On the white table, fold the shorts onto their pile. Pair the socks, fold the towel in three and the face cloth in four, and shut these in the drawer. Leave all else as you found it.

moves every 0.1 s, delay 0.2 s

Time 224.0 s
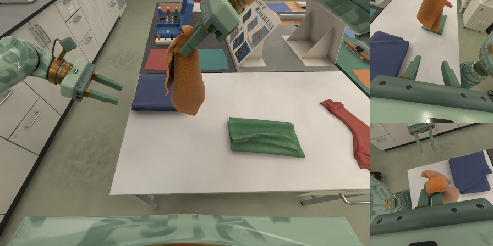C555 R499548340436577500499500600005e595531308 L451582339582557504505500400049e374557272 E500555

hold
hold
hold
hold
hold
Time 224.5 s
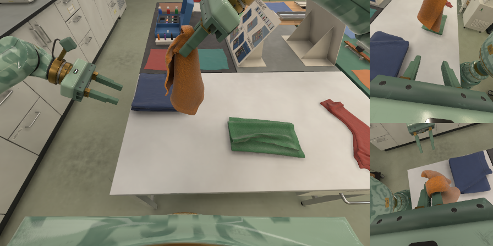C555 R499548340436577500499500600005e595531308 L451582339582557504505500400049e374557272 E500555

hold
hold
hold
hold
hold
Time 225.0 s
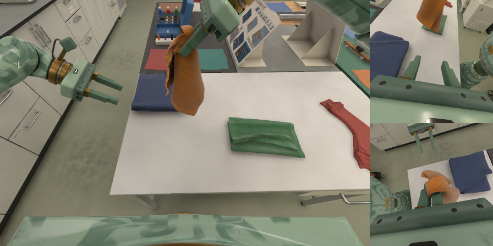C555 R499548340436577500499500600005e595531308 L451582339582557504505500400049e374557272 E500555

hold
hold
hold
hold
hold
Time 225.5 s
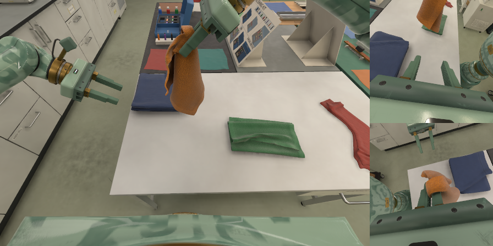C555 R499548340436577500499500600005e595531308 L451582339582557504505500400049e374557272 E500555

hold
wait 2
L501500499
L505500497502494499500
L509500494505488498496
L510499492507486498500
